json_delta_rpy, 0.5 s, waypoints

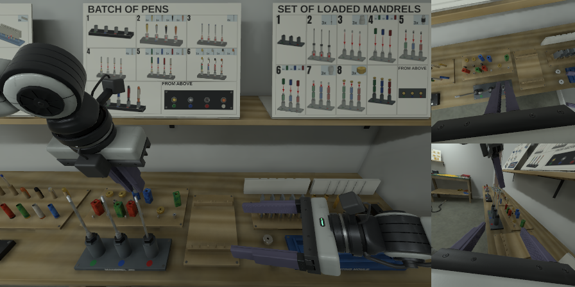R 422 -35 1000, 23 91 -34, 97 -24 0, 100. L 452 202 1078, 38 1 -93, 4 -100 0, 11. Base. Head 4 31. Camera 160 6 1367, 85 6 -52, 7 -100 0

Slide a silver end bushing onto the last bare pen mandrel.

{"right": {"position": {"x": -0.2, "y": 0.0, "z": 0.3}}, "left": {"position": {"x": -6.2, "y": 1.4, "z": 1.0}, "rotation": {"roll": 0.0, "pitch": 0.3, "yaw": 0.4}, "grip": 0.00}}
